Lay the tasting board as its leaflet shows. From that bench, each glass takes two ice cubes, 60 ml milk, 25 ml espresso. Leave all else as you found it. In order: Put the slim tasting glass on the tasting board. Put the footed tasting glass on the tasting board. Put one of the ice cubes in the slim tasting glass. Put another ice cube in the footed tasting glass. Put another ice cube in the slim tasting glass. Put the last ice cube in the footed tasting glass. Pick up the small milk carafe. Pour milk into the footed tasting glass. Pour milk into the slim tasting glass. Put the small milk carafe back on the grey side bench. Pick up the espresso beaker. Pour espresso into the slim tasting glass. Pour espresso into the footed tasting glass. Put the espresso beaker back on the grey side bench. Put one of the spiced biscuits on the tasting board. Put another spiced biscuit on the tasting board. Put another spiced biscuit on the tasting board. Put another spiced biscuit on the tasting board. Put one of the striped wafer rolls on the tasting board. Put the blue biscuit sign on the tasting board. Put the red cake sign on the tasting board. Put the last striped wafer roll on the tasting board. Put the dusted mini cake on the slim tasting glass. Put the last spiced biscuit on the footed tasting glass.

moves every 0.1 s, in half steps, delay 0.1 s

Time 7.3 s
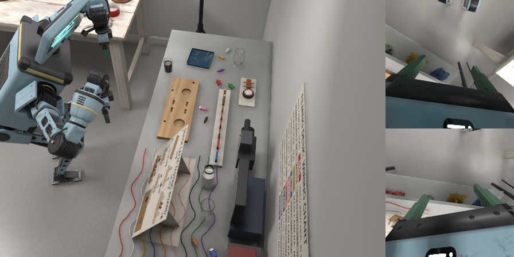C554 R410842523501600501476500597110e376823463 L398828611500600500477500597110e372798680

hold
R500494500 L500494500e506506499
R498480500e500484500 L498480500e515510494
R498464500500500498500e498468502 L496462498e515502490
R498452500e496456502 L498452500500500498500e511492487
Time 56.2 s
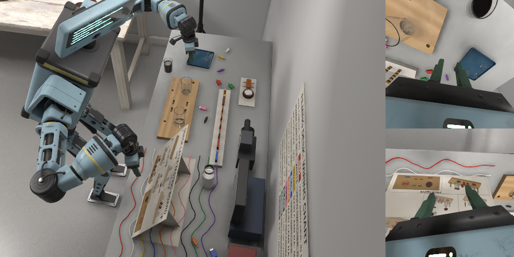C554 R454833445514599502489500599072e383794402 L508845621513599500494501600029e446796676

L520526613501512486500
L520530611501512488500
L519538603501510490500
L521544591501508492503
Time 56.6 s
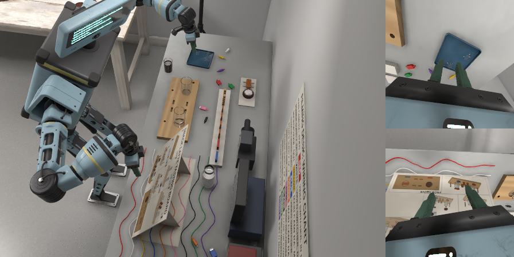C554 R454833445514599502489500599072e383794402 L512851646522598498504501600029e433794684

L516542560501506494500
L511536529
L507520509
hold
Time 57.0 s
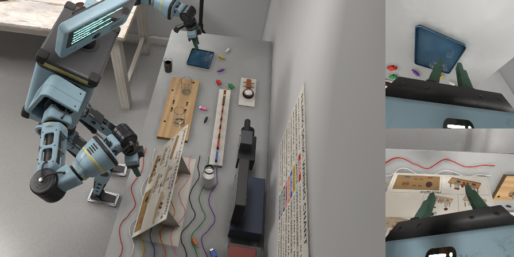C554 R454833445514599502489500599072e383794402 L516860660526597497509500600032e430795686

L500500500
hold
L500500500
hold
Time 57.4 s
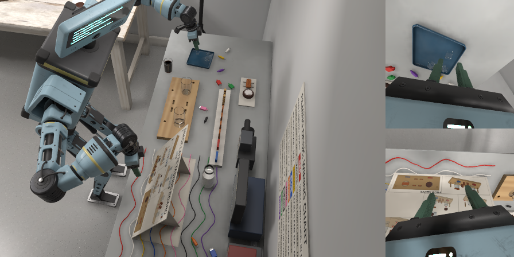C554 R454833445514599502489500599072e383794402 L516860660526597498509500600032e430795686

hold
L500514496
L499528494
L503538494500502500500
L504538496e509508495
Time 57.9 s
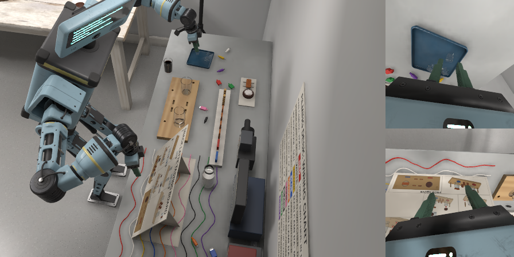C554 R454833445514599502489500599072e383794402 L516864659526597498509500600032e431796685

L506536497e513506493
L506528499
L504516500
hold
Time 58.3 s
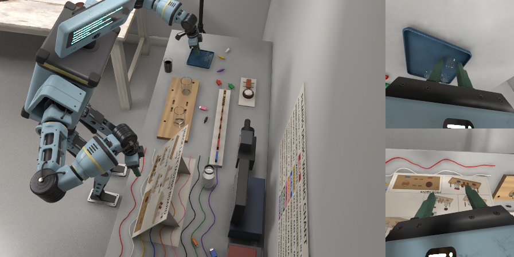C554 R454833445514599502489500599072e383794402 L518871658526597497509500600032e433798684

hold
L500500500500500500486
hold
hold
hold
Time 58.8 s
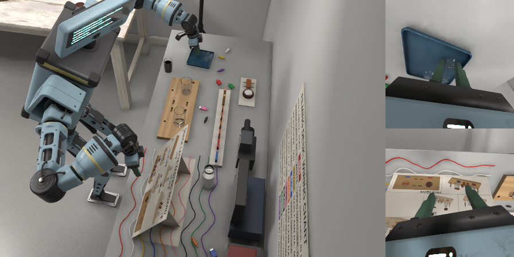C554 R454833445514599502489500599072e383794402 L518871658526597497509500600020e433798684

L500500500500500500497
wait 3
L500480500
L500458496
L496442479
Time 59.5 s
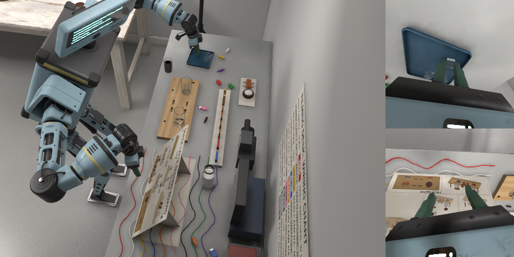C554 R454833445514599502489500599072e383794402 L518870658526597497510500600019e433798684

L492438457
L489442430
L485448410500502500500
L483456398
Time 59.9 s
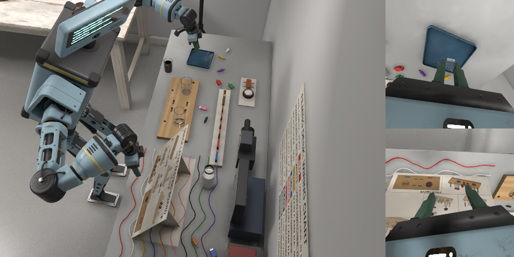C554 R454833445514599502489500599072e383794402 L516857649526597497509500600019e433795684

L483462394e536500482
L481468393e545500475
L481470393500502500500e550504469
L481472391e554508462
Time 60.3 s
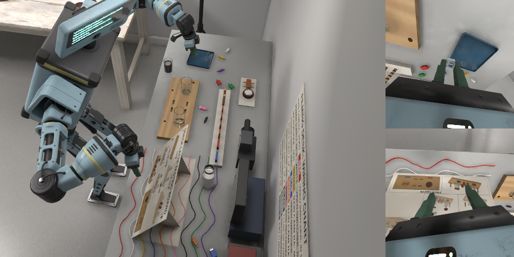C554 R454833445514599502489500599072e383794402 L512849627526596497510500599019e440795680

L481476391e559508454
L482476389498502502500e562506448
L482480389500504502500
L481480391
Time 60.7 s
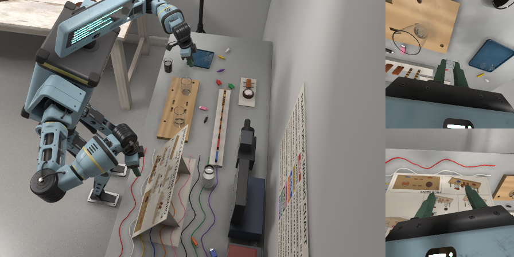C554 R454833445514599502489500599072e383794402 L508843603526597497511500599019e453797670

L482480389500502500500
L481482391
L481484391498502500500e553496417
L482486389e550492409
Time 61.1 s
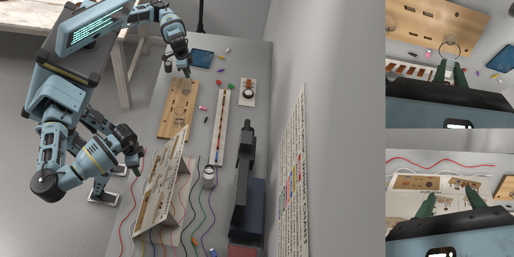C554 R454833445514599502489500599072e383794402 L503839579526597497513500599019e467799653

R500500500 L480488389500502500500e545498402
L480492389e539498398
L482494389e531496397
L482498389498502500500e523498396
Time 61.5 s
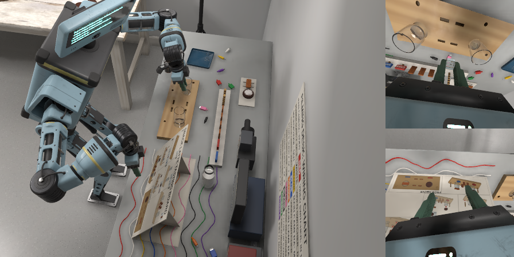C554 R454833445514599502489500599072e383794402 L499836555526597496514500599019e476797632

L481500395e514498401
L483512414
L488520438
L495528469500502500500
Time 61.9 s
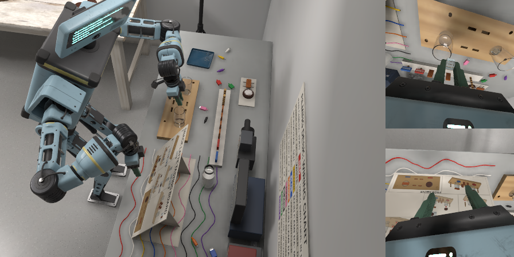C554 R454833445514599502489500599072e383794402 L494837533526597496515500599019e480797611

L499530492
L500520500
hold
hold
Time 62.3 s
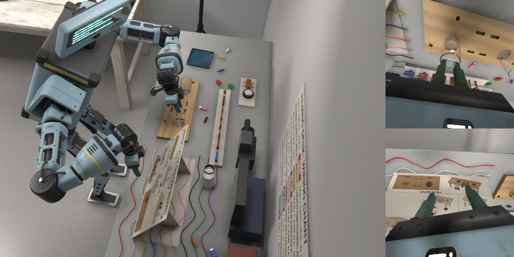C554 R454833445514599502489500599072e383794402 L494842529525597496516500599019e479800607

L500500500500500500510
hold
hold
hold
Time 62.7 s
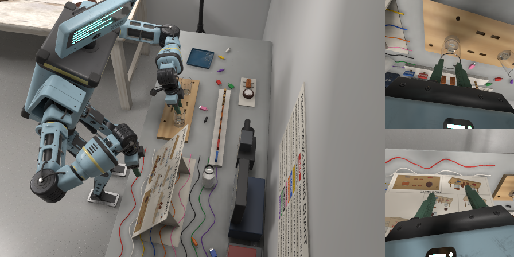C554 R454833445514599502489500599072e383794402 L494842529526597496516500599029e479800607

hold
hold
hold
hold
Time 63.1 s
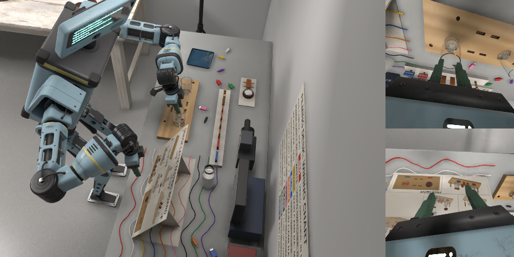C554 R454833445514599502489500599072e383794402 L494842529526597496516500599029e479800607

hold
hold
hold
L503486508
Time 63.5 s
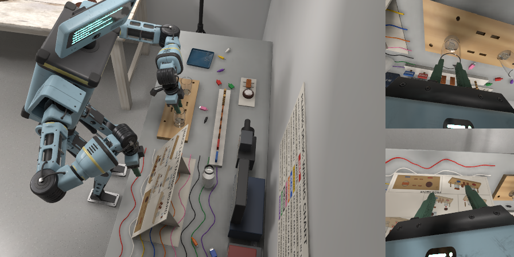C554 R454833445514599502489500599072e383794402 L494842529526597496516500599029e479800607

L506476523500502500500
L513476552500506500500
L522486581500510500500
L529494602500514500500e487492603
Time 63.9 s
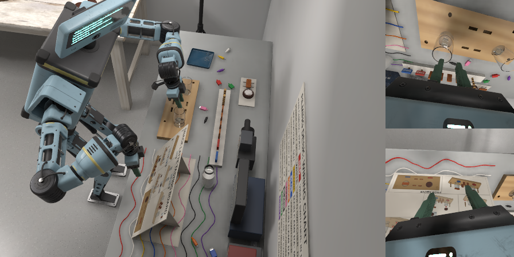C554 R454833445514599502489500599072e383794402 L496838537526597495519500598029e479799613

L529502610500516500500e478494612
L529504610500518500500e468498611
L529508610500520500500e461500606
L531510610500522500500e453502602
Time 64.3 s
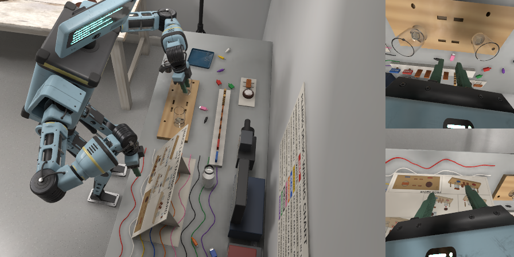C554 R454832445514599502489500599072e383794402 L502838560525596492531500595029e475798636

L530514612500522500500e448500595
L531514610500522500500e447494583
L529518610502522500500
L529518608502522500500
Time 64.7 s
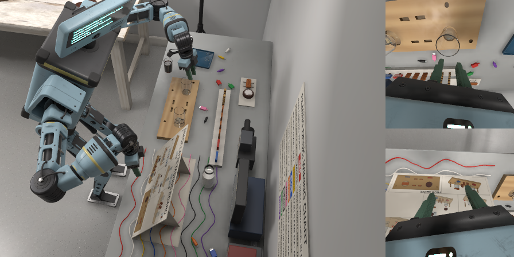C554 R454833445514599502489500599072e383794402 L509841584523596487546500589029e464798658

L531518610500524500503
L531520610500524500500
L531520610500522500500
L531522608500522500500
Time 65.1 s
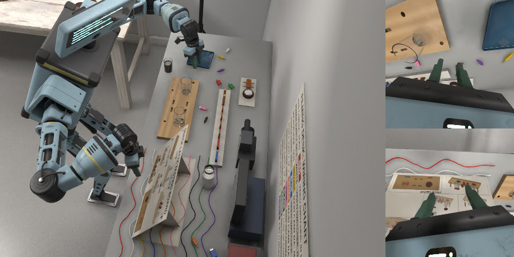C554 R454833445514599502489500599072e383794402 L516845608521596484561500579032e452798671

L531524606500520498500e467492527
L531528608502518498500
L531530606502518500500
L528536595500516500500
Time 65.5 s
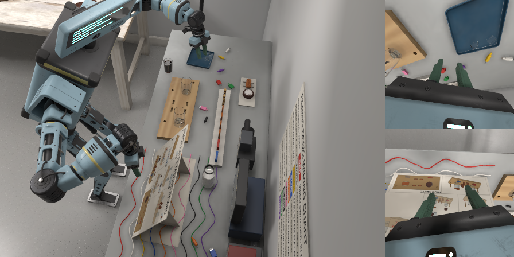C554 R454833445514599502489500599072e383794402 L523851631518596481572500569032e445797677

L527538583500512500500
L520536554
L514530524502504498500
L505518507
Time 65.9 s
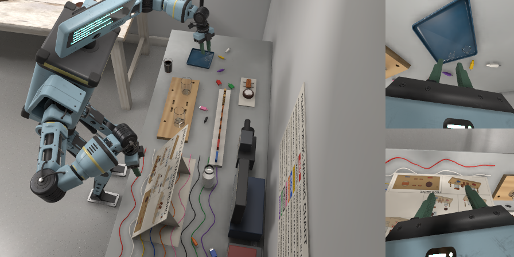C554 R454833445514599502489500599072e383794402 L528859646516596479577501564032e445799677

hold
hold
L500500500
L500504498
L503522492
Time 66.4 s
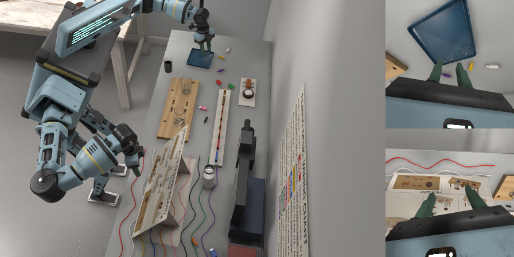C554 R454833445514599502489500599072e383794402 L529860647517596480577499563032e445800676

L507542489
L507550489
L507544491
L505526494
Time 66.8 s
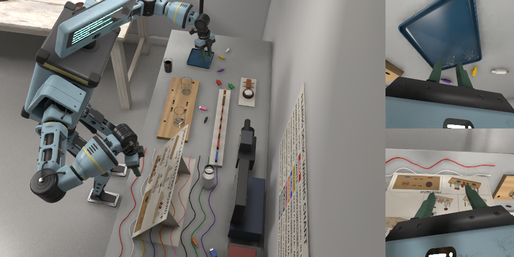C554 R454833445514599502489500599072e383794402 L530869645517597480577500563032e447803674

hold
hold
L498500500500500502486
hold
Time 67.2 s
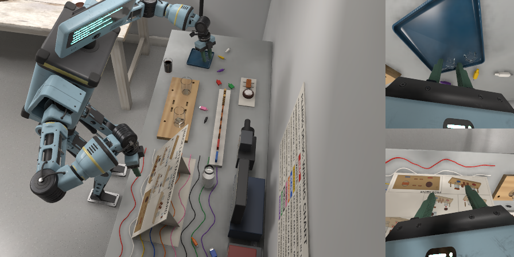C554 R454833445514599502489500599072e383794402 L531871644517597480577500563032e448804673

hold
hold
L500500500498500498497
Le498492504
